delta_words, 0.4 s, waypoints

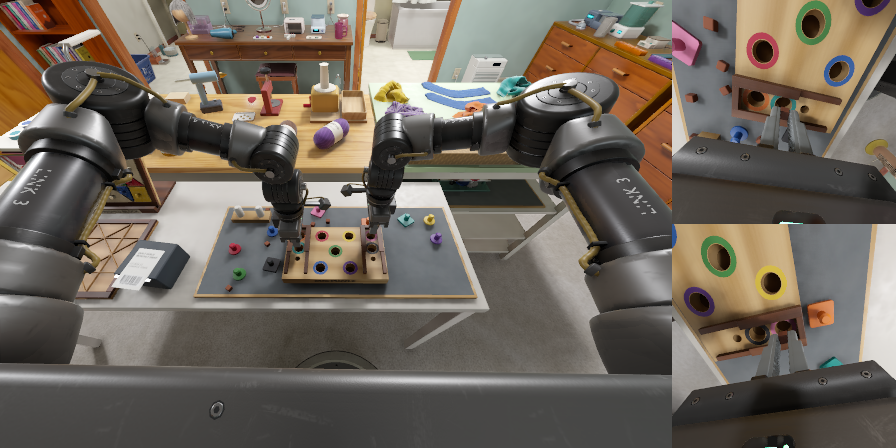R 109 536 391, 0 100 0, 1 0 100, 12. L -111 536 346, -1 100 0, 0 0 -100, 13. Base. Head 1 53. Camera 623, 0 80 60, 100 0 0

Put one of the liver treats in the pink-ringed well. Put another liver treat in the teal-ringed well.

R left 1 down 4 tipaway 0 close 2 L down 5 tipaway 0 close 2 B500500500
